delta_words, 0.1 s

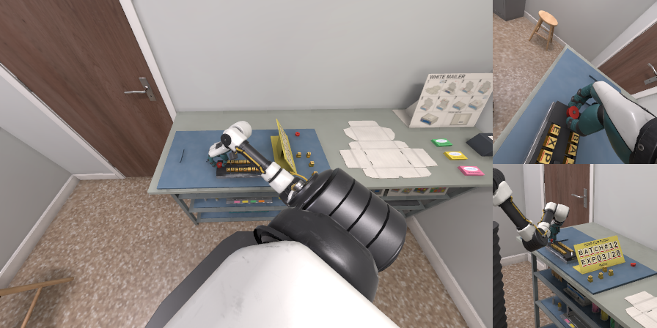R -128 626 470, 0 100 -1, -100 0 5, 20, tips 15 30 124, 24 64 126, 7 66 125, -10 40 62, -21 39 56. Base. Head -46 53. Camera 1548, 0 80 60, 100 0 0

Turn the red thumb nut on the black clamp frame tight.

R up 1 away 1 cw 30 close 15t501513496i498491497m500493498r500500497l500500498 B500500500
